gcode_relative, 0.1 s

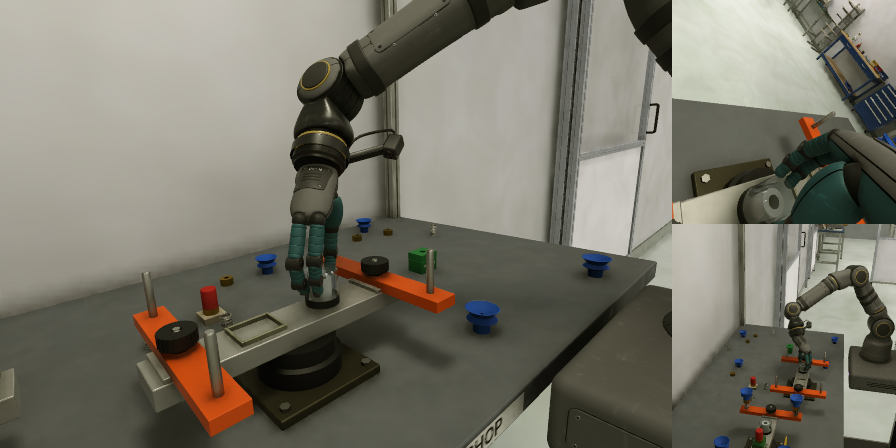R 369 281 101, 1 0 -100, -55 83 -1, 43, tips 12 11 104, 18 68 105, 4 67 105. Base. Camera 58 506 247, 76 -61 -23, -63 -77 -6

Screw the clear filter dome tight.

G91 G1 X0.0 Y0.0 Z0.0 A0.1 B0.0 C10.4 S43.4
